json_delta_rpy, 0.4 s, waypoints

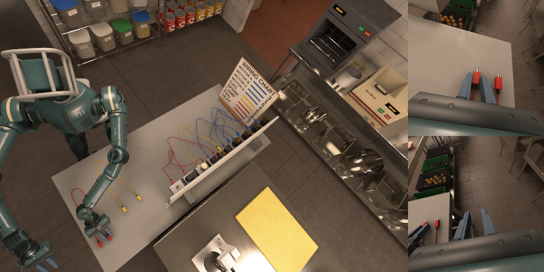R 769 -157 121, 69 27 -67, 38 -93 1, 24. L 711 59 16, 67 29 -68, 40 -92 0, 19. Base. Camera 728 346 1267, -34 28 -90, 28 94 19

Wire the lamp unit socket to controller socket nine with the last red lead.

{"right": {"position": {"x": 0.0, "y": 0.0, "z": -0.1}}, "left": {"position": {"x": 0.1, "y": -0.4, "z": 1.1}, "grip": 0.00}, "base": {"forward": 0.0, "left": 0.3, "turn_left": 0.0}}
